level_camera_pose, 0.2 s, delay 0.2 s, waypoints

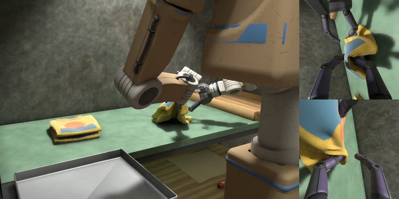R 134 290 1153, -87 38 30, -17 -82 55, 28, tips 0 -23 146, 0 22 147. L 110 262 1055, -7 50 86, 8 86 -50, 2, tips 0 6 147, 0 -12 147. Base. Camera 1175, 0 24 97, 100 -1 0
R534573538413538530483418555028t500500500i500500500 L527566514493550586508586450002t500500500i500500500 B500500500

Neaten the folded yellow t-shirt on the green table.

R533573538417548528471420552014t500508500i500492500 L527566514493551586509586450000t500479488i500531483
